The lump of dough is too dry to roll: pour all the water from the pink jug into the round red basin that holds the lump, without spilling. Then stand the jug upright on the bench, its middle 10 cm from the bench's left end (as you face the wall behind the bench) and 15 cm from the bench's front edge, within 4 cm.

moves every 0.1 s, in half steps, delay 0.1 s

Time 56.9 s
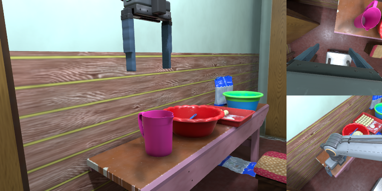C509 R507505383500600500569500572128e596399341

hold
R499502509
R499504522
R497508546
R494514568499500498500
R493520585497500499500
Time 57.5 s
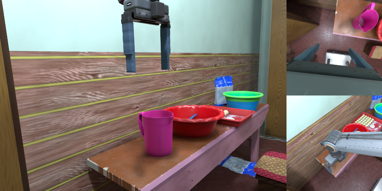C509 R506506391500600500569500572128e594400343

R491522592497500499500
R492524594499500498500
R491528592499500498494
R491530592
R491534592499500498487
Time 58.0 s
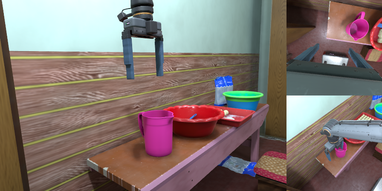C509 R504512413502600497569501572128e584408357

R493534589
R493536591501500497478
R493538589
R491540585500500500491
R492542587499500498500
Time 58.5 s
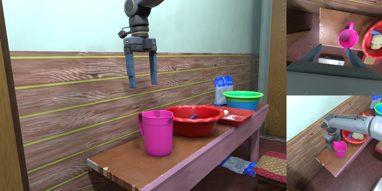C509 R501523441504600496569500572098e574421373

R493546585499500498491
R492550583
R494552580500500500496
R494556574499500498500
R496558567
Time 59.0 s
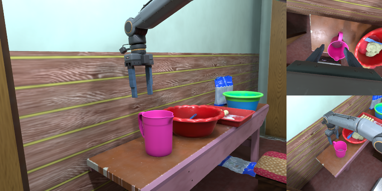C509 R499536464506600495569500572084e566442391

R497552552500500500500
R498536530
R499522515500500500500
R499508504
hold
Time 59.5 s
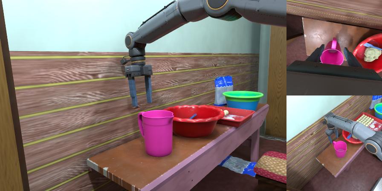C509 R499547473506600494569500572084e563459400

hold
R500502500500500500493
R502518499
R501538497500500500483
R503560497
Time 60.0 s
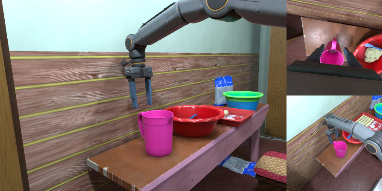C509 R499550473506600494569500572078e563460400

R505578496502500499491
R505588496
R504588494500498500494
R504584494
R504580494501500502496
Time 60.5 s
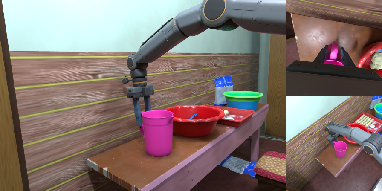C509 R500572472507600494568500573053e561466401

R505568496
R505556496
R501536497
R502522499
R500508500
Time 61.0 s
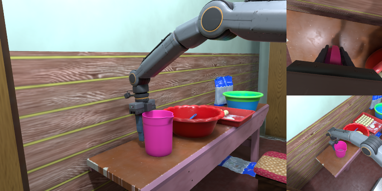C509 R501587471506600494569500573049e560473403

hold
R502508499500500500460
R502508499500500500460
R502508499500500500460
hold
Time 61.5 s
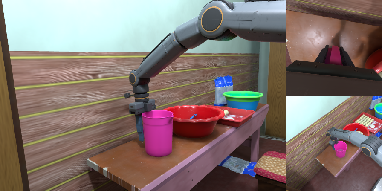C509 R501587471506600494569500573039e560473403

R502508499500500500472
hold
hold
hold
hold
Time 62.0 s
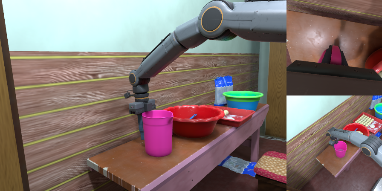C509 R501587471506600495569500573021e560473403

hold
hold
R501492497
R502470499
R499438504500496500500
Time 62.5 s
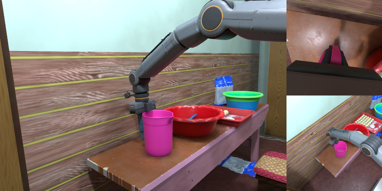C509 R501587471506600495569500573021e560473403

R501418510497494499500
R502408518497490499500
R504408524499484498500
R506408530499478498500
R507416533499474498500
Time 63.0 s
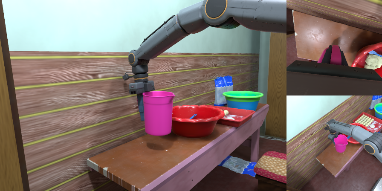C509 R502563476507600495560500580021e562465402

R508436529500478500500
R507460521500486500500
R504480511500492500500
R501494504
R500498500
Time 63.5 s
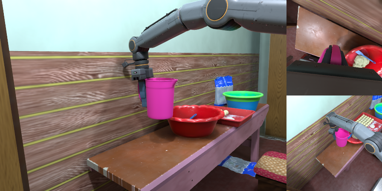C509 R503550482507600496548500588021e564466404

hold
R500498500
R501496508501496502500
R500492517502488506500
R497482528506482511500
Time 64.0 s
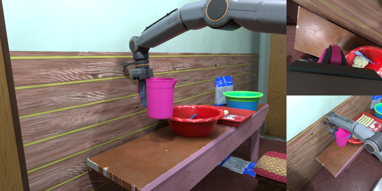C509 R503550483507600497547500588021e564466404

R493474536508476518500
R494470538508474523500
R495468535508476525500
R495468527507478527500
R498466524508478529500
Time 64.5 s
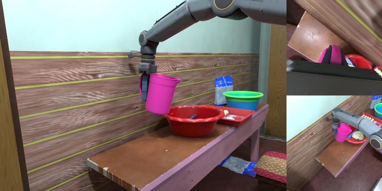C509 R501544492489599503526500596021e570458405

R500468523506480530500
R501468521504482530500
R503472516502482531500
R507472514502484531500
R511470513501486534500
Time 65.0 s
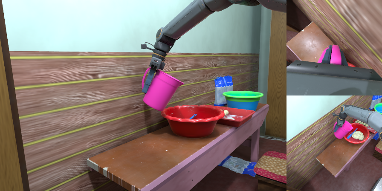C509 R501535498457590503506500600021e581448406

R514470510501486534500
R516472509499486534500
R518472509499488534500
R522478507497490535500
R523480507497492535500
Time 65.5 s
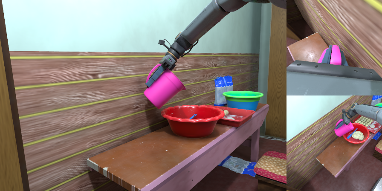C509 R505527501430571496494500600021e592446410

R522486507498494530500
R518490504498496526500
R518494502497498522500
R515494501498500520500
R513496500498500518500
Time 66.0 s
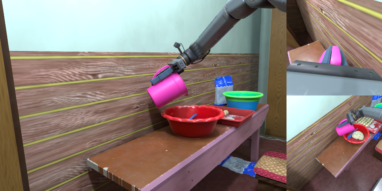C509 R510525502415552491490500599021e600449415

R513500500497500516500
R513500502498500513500
R513500500498500513500
R513498500498500513500
R513498502499500515500
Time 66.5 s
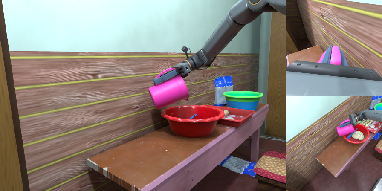C509 R514524502408537491490500599021e603452417

R515498501499500515500
R515500501499500515500
R515498501499500515500
R518498502498500513500
R518498502498500513500
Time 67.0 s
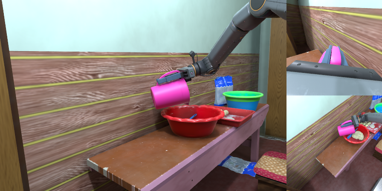C509 R518524503403523490490500600021e606456420

R517494500499498515500
R520490502499498515500
R524484502498500518500
R528480503497500522500
R533476504498500524500
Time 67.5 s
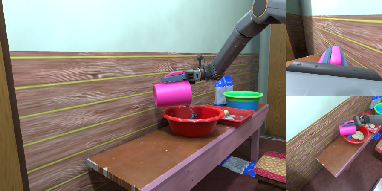C509 R524521504401508490489500599021e610460423

R537476502498500526500
R539476503497500528500
R542478505497500528500
R542480505497500528500
R544482504497500528500
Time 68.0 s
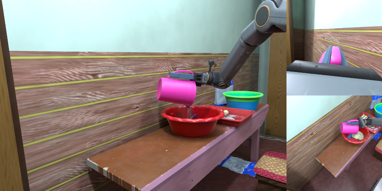C509 R535515505402483490490500599021e615467426

R541486503498500526500
R530488502498500520500
R520494502498500513500
R511496501
R504500501499500503500
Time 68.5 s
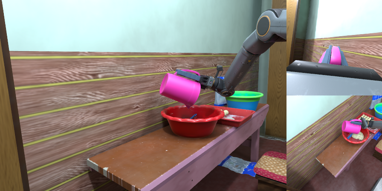C509 R543512505407465490490500599021e617474428

hold
hold
hold
R489502498502500493500
R473506496502500487500
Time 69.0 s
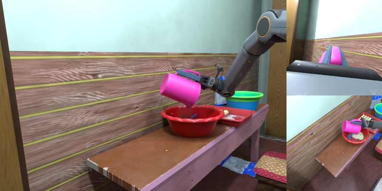C509 R543512506407465490490500599021e618475428

R458514495502500476500
R447520493504500467500
R439524487504500463500
R437530482504500463500
R438532479504500463500
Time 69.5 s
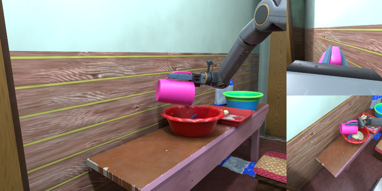C509 R530518503401491490490500599021e613466425

R437532477504500463500
R439528476504500463500
R440520474503500461500
R442510471503500461500
R445502470504500463500
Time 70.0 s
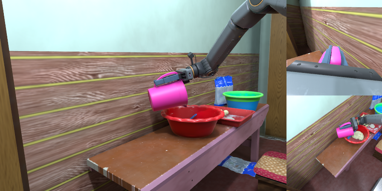C509 R512525496404527490489500599021e604453418

R447502468504500463500
R448504465504500463500
R452508464504500463500
R455510462504500463500
R457514460504500463500
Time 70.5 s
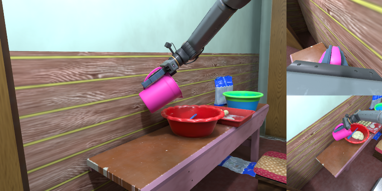C509 R498527487419559492489500599021e594440407

R461516460504500463500
R465520459504500463500
R467522459504500463500
R469526453504500463500
R474528454504500463500
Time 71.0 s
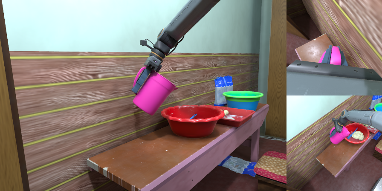C509 R489532477442581494489500599021e582436398

R477534453504500463500
R479542450502500463500
R481546445502500463500
R482554441503500461500
R482560436504500463500
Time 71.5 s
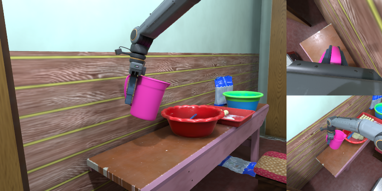C509 R482544461477597498489500599021e568440391

R481568432503500465500
R477572432503500472500
R473572433503500478500
R467570435502500487500
R462572437500500494500
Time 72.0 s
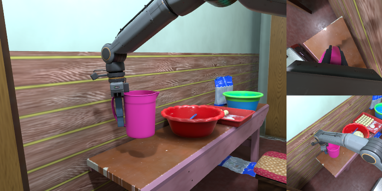C509 R476561445503600501490499599021e552453384

R467576448
R475574464
R487564481
R496552493
R500536500
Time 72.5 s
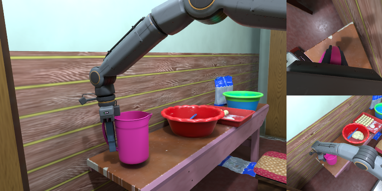C509 R469583433506600501490500599021e544464380

R500524500
R500510500
hold
hold
R500502500500500500535
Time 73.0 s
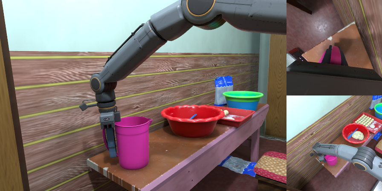C509 R469587433506600501490500599021e543468381

hold
hold
hold
hold
hold
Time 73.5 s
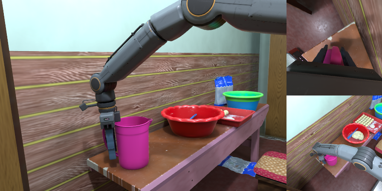C509 R468587433506600501490500599056e543468381

R502498499500500500540
R500482500
R497460499
R496430499
R494406500
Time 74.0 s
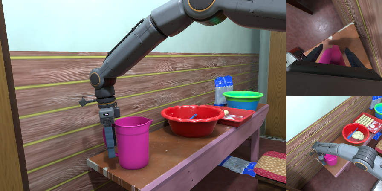C509 R468581432506600501490500599096e543465380

R494394500
R495396498
R496396495
R501398491
R518406477
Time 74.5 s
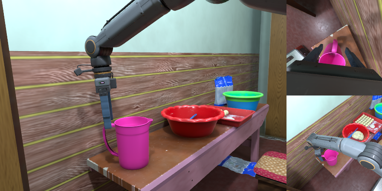C509 R467552432505600501490499599096e548452377

R533420466
R534448465
R530474471
R517492482
hold
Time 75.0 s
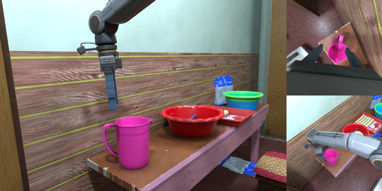C509 R474538424505600501490499599096e556435370

hold
hold
hold
hold
hold
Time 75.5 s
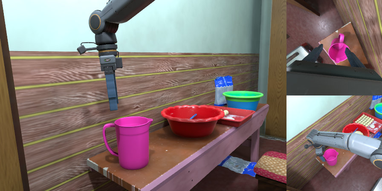C509 R475537423506600501490500599096e556435370

hold
hold
hold
hold
hold
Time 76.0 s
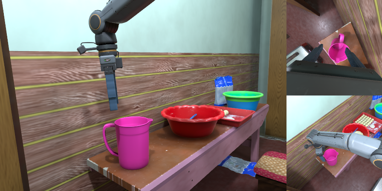C509 R475537424506600501490500599096e556435370

hold
hold
hold
hold
hold
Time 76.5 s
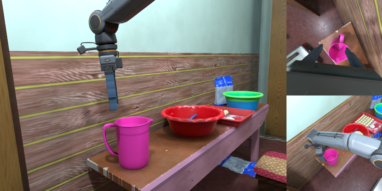C509 R475537424506600501490500599096e556435370

hold
hold
hold
hold
hold
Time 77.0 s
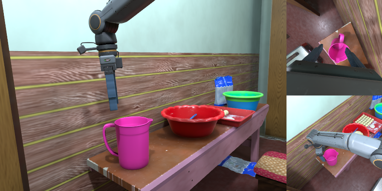C509 R475537424506600501490500599096e556435370

done
